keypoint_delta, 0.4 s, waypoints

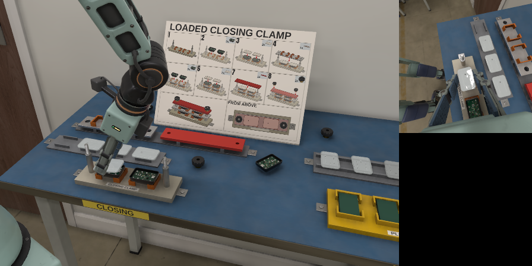R -210 482 644, -43 88 21, 27 -10 96, 42. Base. Camera 549, 0 54 84, 100 0 0

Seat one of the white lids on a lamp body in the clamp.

R506506503500498503497501493 B500500500
